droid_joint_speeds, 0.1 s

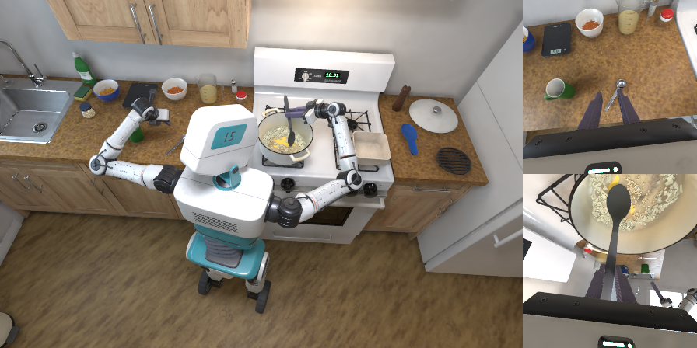R joints 77 43 -50 81 -71 73 143, 588 -117 1171, 25 79 -55, -95 30 0, 23. L joints -7 80 46 128 -98 106 43, 381 448 1131, 48 13 -87, 26 -97 0, 36. Torso joints 392. Base. Camera -464 -267 2216, 54 14 -83, 29 -96 2

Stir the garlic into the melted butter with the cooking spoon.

[-0.15, 0.51, 0.19, 0.33, 0.27, 0.14, -0.08, 0.99, 0.00, -0.01, 0.00, -0.01, -0.01, 0.00, -0.01, 0.72, 0.000, 0.000, 0.000, 0.00]
